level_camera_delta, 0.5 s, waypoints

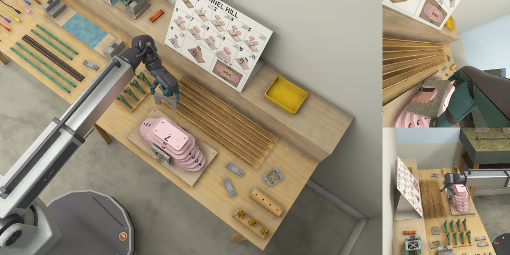R -101 1195 593, -18 87 -47, 94 2 -33, 58, tips 15 -6 122, 16 101 120, 7 33 70, -8 29 64, -17 31 56. Base. Camera 1386, 0 93 36, 100 0 0

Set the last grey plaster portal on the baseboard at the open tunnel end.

R576540417499538500485t500516501i500484503m500500501r500500499l500500501 B500500500
